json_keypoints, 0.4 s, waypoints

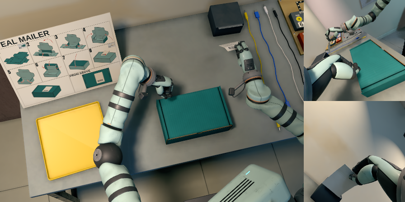R 662 -231 975, 82 -3 -57, 56 -2 82, 0, tips 13 39 103, 17 47 104, 3 48 104. L 556 66 935, -31 0 -95, -16 99 5, 0, tips 29 -55 86, 17 -35 54, 5 -34 54. Base. Camera 106 216 2143, 34 -8 -94, -23 -97 0
{"right": {"points": [562.8, -227.4, 1043.2, 656.1, -230.5, 967.1, 667.4, -230.9, 983.6], "thumb": [12.6, 38.7, 102.6], "index": [16.9, 46.8, 104.1], "middle": [3.4, 48.2, 104.0]}, "left": {"points": [593.2, 66.1, 1049.0, 554.8, 75.9, 935.3, 558.0, 56.2, 934.3], "thumb": [29.4, -54.9, 85.9], "index": [17.5, -34.8, 54.2], "middle": [4.8, -33.8, 54.0]}, "base": [0.0, 0.0, 0.000]}

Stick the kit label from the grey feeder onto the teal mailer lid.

{"right": {"points": [419.2, -173.0, 1038.1, 518.5, -174.2, 969.9, 528.4, -174.4, 987.3], "thumb": [14.0, 47.2, 98.7], "index": [17.5, 38.4, 100.5], "middle": [3.8, 45.1, 102.8]}, "left": {"points": [593.5, 66.2, 1048.9, 555.1, 76.1, 935.2, 558.4, 56.4, 934.1], "thumb": [29.5, -55.9, 85.8], "index": [17.5, -34.8, 53.9], "middle": [4.7, -33.1, 54.3]}, "base": [0.2, 0.0, 0.000]}
